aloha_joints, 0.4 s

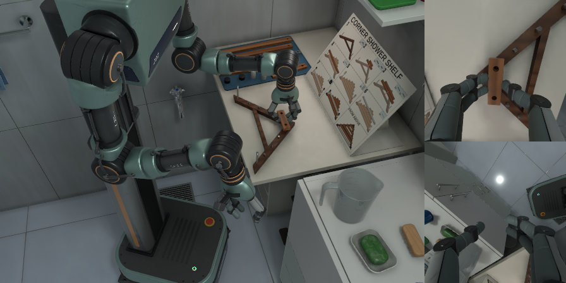R joints -10 2 127 -1 -103 -161, 398 -253 165, 24 -5 -97, -92 32 -25, 36, tips 0 -27 145, 12 26 147, -12 26 147. L joints -1 -4 99 -5 -95 24, 422 222 51, 4 1 -100, -91 -42 -4, 20, tips 0 19 145, 12 -18 146, -12 -18 146. Torso joints 905. Base. Camera 507 -802 1098, -21 62 -75, 96 27 -5
[-0.016, -0.064, 1.720, -0.079, -1.666, 0.423, 0.16, 0.000, 0.019, 0.145, 0.012, -0.018, 0.146, -0.012, -0.018, 0.146, -0.172, 0.028, 2.221, -0.025, -1.801, -2.812, 0.28, 0.000, -0.027, 0.145, 0.012, 0.026, 0.147, -0.012, 0.026, 0.147, 0.905, 0.000, 0.000, 0.000]

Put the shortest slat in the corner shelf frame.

[-0.019, -0.058, 1.721, -0.072, -1.664, 0.425, 0.04, 0.000, 0.011, 0.142, 0.012, -0.013, 0.144, -0.012, -0.013, 0.144, -0.172, 0.028, 2.222, -0.025, -1.801, -2.812, 0.29, 0.000, -0.027, 0.145, 0.012, 0.026, 0.146, -0.012, 0.026, 0.146, 0.905, 0.000, 0.000, 0.000]
